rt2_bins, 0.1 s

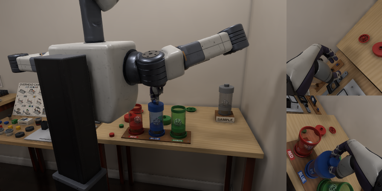R 414 -58 1027, 1 0 -100, 70 71 1, 21, tips 13 25 124, 24 61 125, 6 62 124, -10 43 56, -22 42 51. L 465 390 1093, 1 0 -100, -100 0 -1, 32, tips 15 -24 124, 24 -70 125, 6 -70 125, -10 -40 66, -22 -39 60. Base. Camera -520 -517 1391, 83 47 -30, 48 -87 -5

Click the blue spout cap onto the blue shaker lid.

0 128 128 131 128 128 128 194 128 124 128 128 131 128 128 130 128 128 128 128 128 128 128 128 128 128 128 128 128 172 128 128 128 128 128 128 128 128 128 128 128 128 128 128 128 128 128 128
